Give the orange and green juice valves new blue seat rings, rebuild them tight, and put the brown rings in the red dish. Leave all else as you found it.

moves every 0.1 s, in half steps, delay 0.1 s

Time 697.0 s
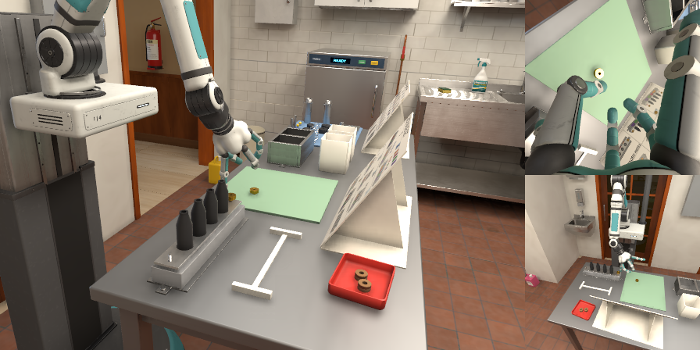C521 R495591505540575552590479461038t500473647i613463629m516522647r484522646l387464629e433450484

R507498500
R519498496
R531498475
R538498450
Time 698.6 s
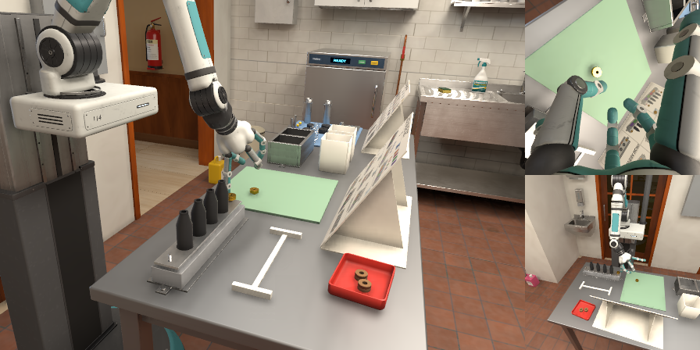C521 R498591505540576552590479461038t500473647i613463629m516522647r484522646l388463630e433451484

R534498436
R527498435l492503495
R501500455l489501492
R481498488l493500494
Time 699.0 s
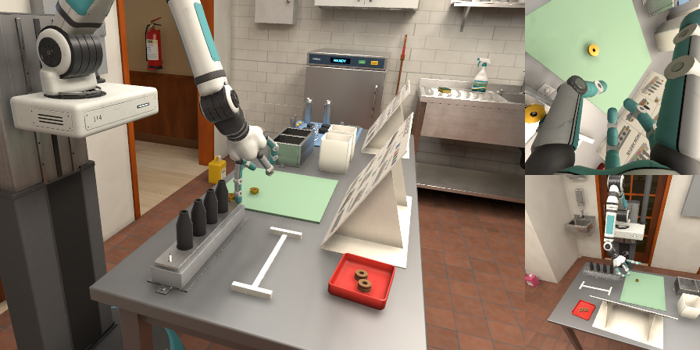C521 R505592492540575553590480460038t500473647i613463629m516522647r484522646l390463631e436454477

R464498526l497500497
R456498551l498499499
R461498560l501500501
R469498562l505499505
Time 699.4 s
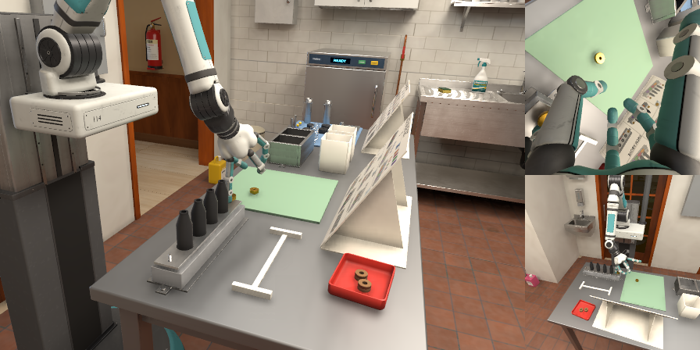C521 R498591498540576552590479462038t500473647i613463629m516522647r484522646l379465622e434452480

R493498544l509499508
R514500512l505500504
R531498475l502499501
R539498447
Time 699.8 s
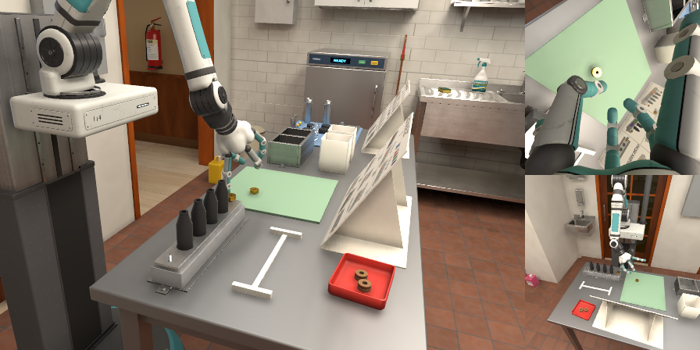C521 R498592505540576552590479461038t500473647i613463629m516522647r484522646l388463630e433451484

R534498436l500501501
R527500435l493504496
R501500455l491502494
R480496486l493499494
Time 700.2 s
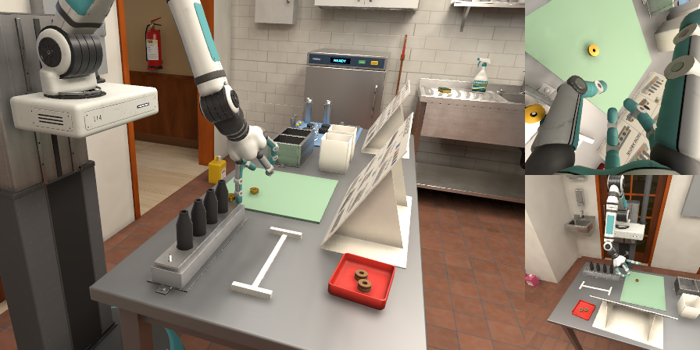C521 R505592492540575553590480460038t500473647i613463629m516522647r484522646l391464633e436454477

R463496524l495499496
R456498551l497499497
R461500560
R471500561l506499506
